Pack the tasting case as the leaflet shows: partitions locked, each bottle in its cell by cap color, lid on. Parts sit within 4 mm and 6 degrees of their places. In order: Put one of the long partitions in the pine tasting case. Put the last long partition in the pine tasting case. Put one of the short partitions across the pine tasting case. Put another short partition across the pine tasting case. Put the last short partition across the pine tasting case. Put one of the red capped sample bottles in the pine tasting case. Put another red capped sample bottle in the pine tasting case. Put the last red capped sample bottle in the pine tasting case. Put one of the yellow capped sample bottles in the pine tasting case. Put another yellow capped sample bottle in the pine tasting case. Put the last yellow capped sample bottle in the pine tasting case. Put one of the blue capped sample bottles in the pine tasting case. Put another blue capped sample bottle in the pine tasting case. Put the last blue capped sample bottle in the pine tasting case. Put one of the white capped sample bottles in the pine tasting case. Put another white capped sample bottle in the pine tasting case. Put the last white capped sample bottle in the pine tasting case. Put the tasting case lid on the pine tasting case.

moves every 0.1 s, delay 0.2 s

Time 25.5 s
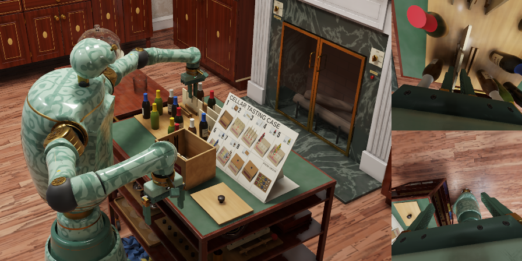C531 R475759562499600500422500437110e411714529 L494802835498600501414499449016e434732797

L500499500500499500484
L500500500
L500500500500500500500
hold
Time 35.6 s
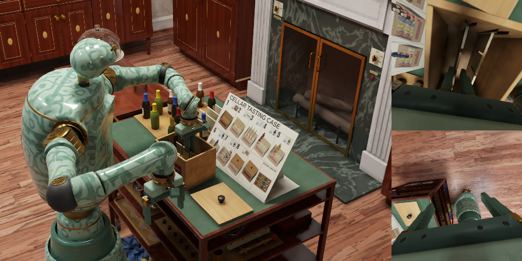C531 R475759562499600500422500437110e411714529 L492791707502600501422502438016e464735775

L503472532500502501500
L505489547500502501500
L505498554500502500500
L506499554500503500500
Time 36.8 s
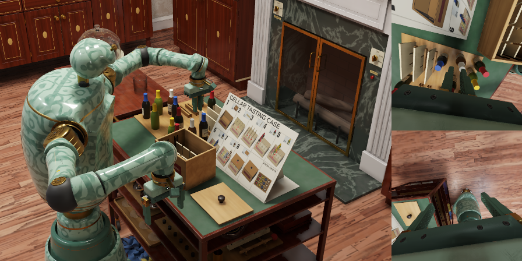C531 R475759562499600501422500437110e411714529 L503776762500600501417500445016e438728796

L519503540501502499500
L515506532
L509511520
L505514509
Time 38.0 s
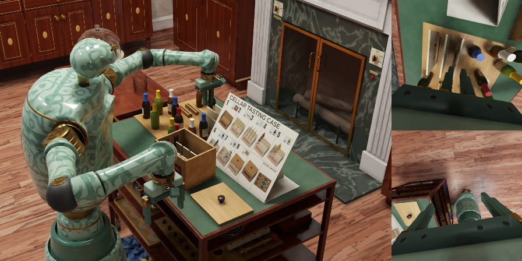C531 R475759562499600500422500437110e411714529 L512783784500600502415501448016e440730795

L499532500
L499537500
L499533499
L499524499
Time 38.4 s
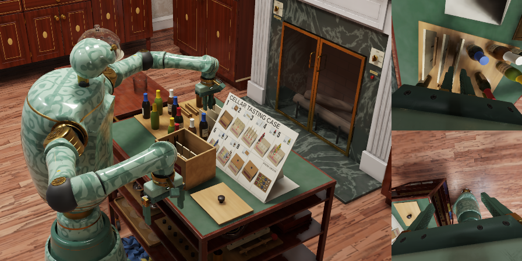C531 R475759562499600500422500437110e411714529 L512794784500600501414500449016e440734794

L500513500
hold
hold
L499499500500500500484
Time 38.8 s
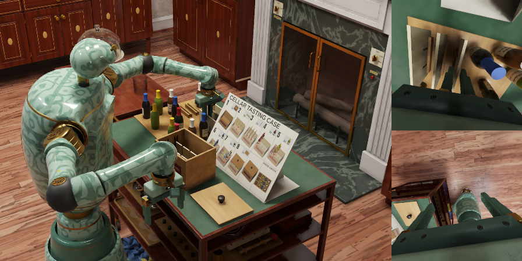C531 R475759562499600500422500437110e411714529 L512803784500600501414500449016e441736794

hold
hold
hold
hold
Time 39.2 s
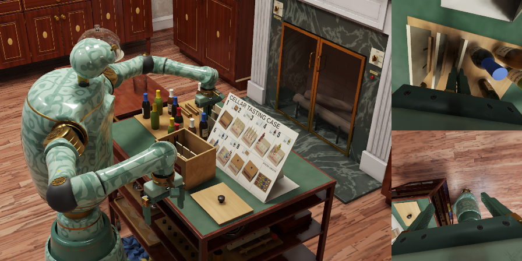C531 R475759562499600500422500437110e411714529 L512803784500600501414500449004e441736794

hold
L500489500
L500478499
L499466500
L499459500
L499451500
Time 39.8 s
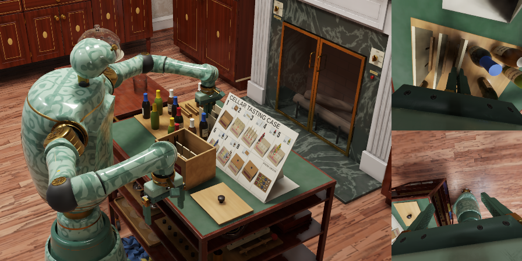C531 R475759562499600500422500437110e411714529 L512797784500600501414500449004e440734794

L498447498
L494448492500499500500
L489453484500496500500
L484467476500490501500
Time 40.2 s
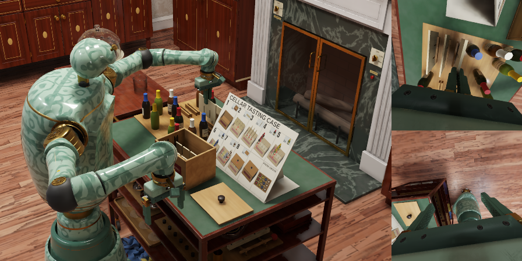C531 R475759562499600500422500437110e411714529 L511776783500600501414501448004e440728795

L481481472500484501500
L481491471499481501500
L481495471499481501500
L481497472499480501500
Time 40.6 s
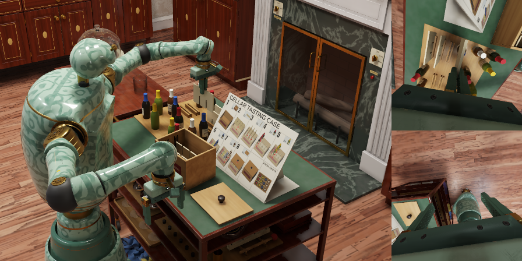C531 R475759562499600500422500437110e411714529 L505764773501600502424502434004e437725796

L482497473500480501500
L483497473499480501500
L484497472499481500500
L485497470499481500500
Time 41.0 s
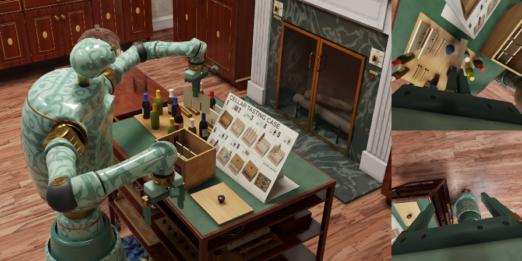C531 R475759562499600500422500437110e411714529 L498762762500600501446501416004e436723797

L486497467500481501500
L487496461500481501500
L489496455500481501500
L492496455500481500500
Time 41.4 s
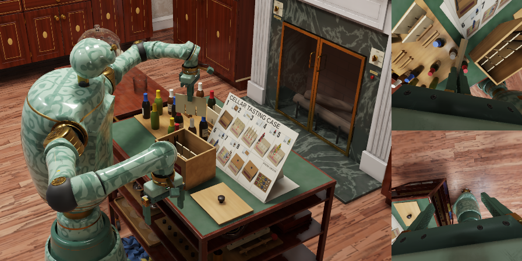C531 R475759562499600500422500437110e411714529 L492761748500600501472501404004e440722795

L495497458499481500500e525488483
L499497463499480500500
L501497466499480500500
L503498468499481500500
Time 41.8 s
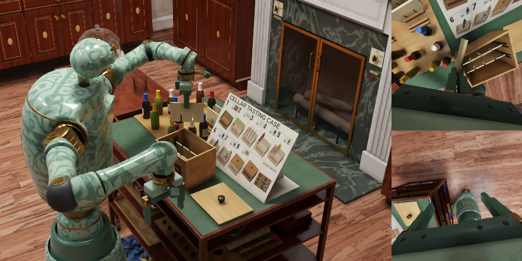C531 R475759562499600500422500437110e411714529 L489760730500600501499501400004e450717788

L505498469500481500500
L506498470500481499500
L506498469500481499500
L506498468499481500500
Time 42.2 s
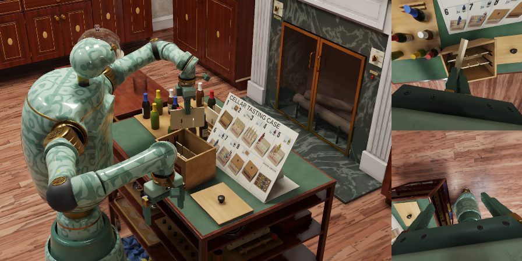C531 R475759562499600500422500437110e411714529 L491759717500600501528501404004e460713780

L507498466499481500500
L507500465500483499500
L506503468500485499500
L504508477499491499500
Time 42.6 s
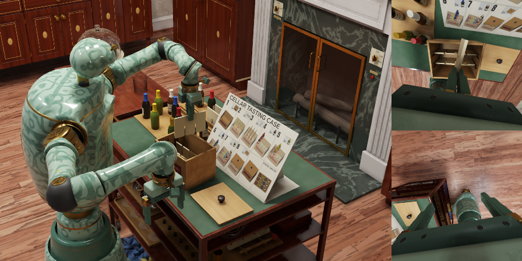C531 R475759562499600500422500437110e411714529 L494759703500600501553501415004e468708768

L502514488499496500500e508510490
L501513496e505513496
L500509499e502509500
L500504500e500503501
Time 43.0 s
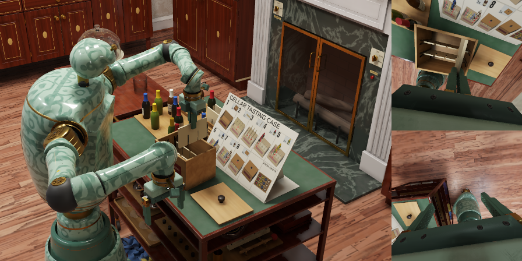C531 R475759562499600500422500437110e411714529 L496763694501600501563500422004e472711763

L499502500
hold
hold
hold
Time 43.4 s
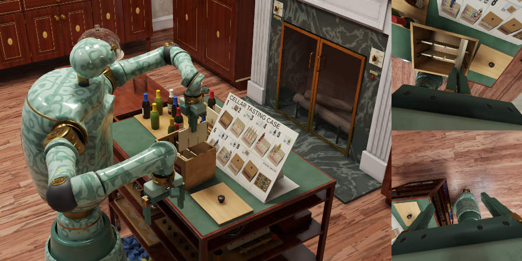C531 R475759562499600500422500437110e411714529 L496765694501600501563500422004e472711763

hold
L500499501
hold
hold
hold
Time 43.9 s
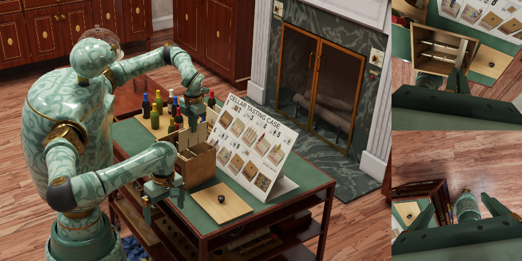C531 R475759562499600500422500437110e411714529 L496765694501600501563500422004e472711763

L500504501498500503500
L501508502496500505500
L502508503496500504500
L502505502
L502503502
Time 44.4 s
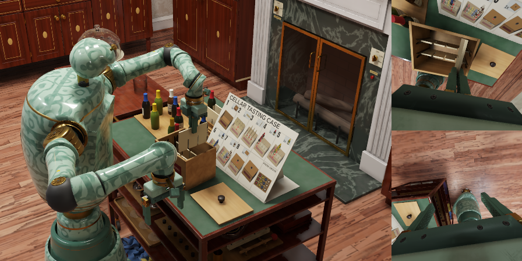C531 R475759562499600500422500437110e411714529 L496767695496600497563500422004e472714765

L502501502
L501502502502500498500
L499504500503500496500
L498506499504500495500
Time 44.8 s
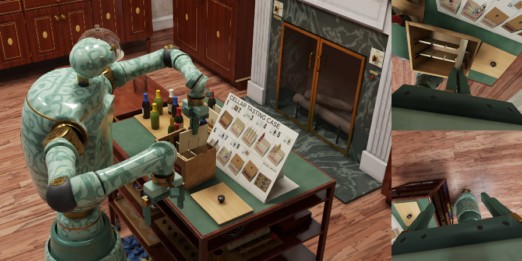C531 R475759562499600501422500437110e411714529 L497768695495600496563500422004e472715765

L498508499504500496500
L499512500
L499517500
L500520501500500499500
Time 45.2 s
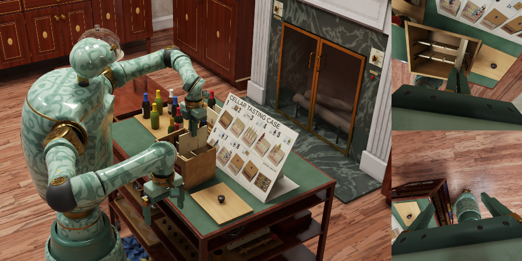C531 R475759562499600500422500437110e411714529 L496771694500600500562500422004e473716763

L500519501
L500515500
L500513500
L500512501
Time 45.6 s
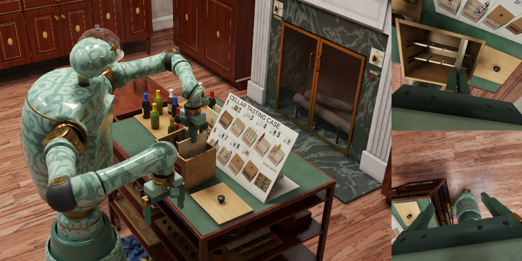C531 R475759562499600500422500437110e411714529 L496779694501600500562500422004e473720764

L500513501
L500517501
L500520501
L500518500
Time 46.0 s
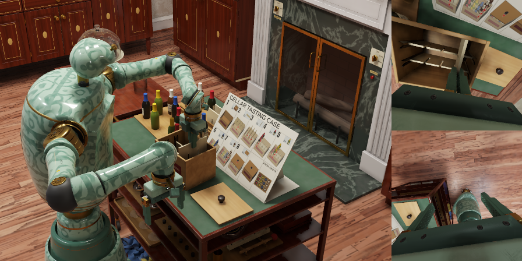C531 R475759562499600500422500437110e411714529 L496785694501600500562500422004e473724763

L500514500
L500512501
L500512501
L500514500
